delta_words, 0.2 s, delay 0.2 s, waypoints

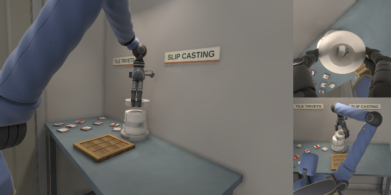R -43 127 885, 0 100 -1, -3 -1 -100, 123, tips 0 -74 177, 15 71 178, -15 72 179. Base. Camera 344, 1 12 99, 100 -5 0

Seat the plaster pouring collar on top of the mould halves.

R left 10 down 22 away 46 tipaway 1 close 15t500523501i500481502m500482501 B500500500
